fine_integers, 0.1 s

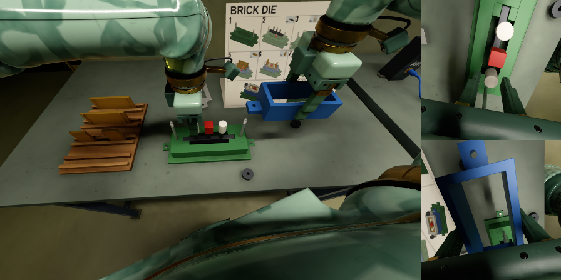R 353 -300 164, 0 0 -100, -96 29 0, 80. L 409 -64 111, 0 1 -100, -96 29 0, 34. Base. Camera 180 -25 398, 50 -18 -85, -35 -94 0
35304,-30017,16371,-18686,25249,53,7989,40894,-6417,11084,-18677,25235,74,3396,0,0,0

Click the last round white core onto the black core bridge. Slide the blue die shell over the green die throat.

35484,-28954,16670,-18704,25229,45,6957,41440,-5115,13754,-18673,25241,65,3065,0,1,-1
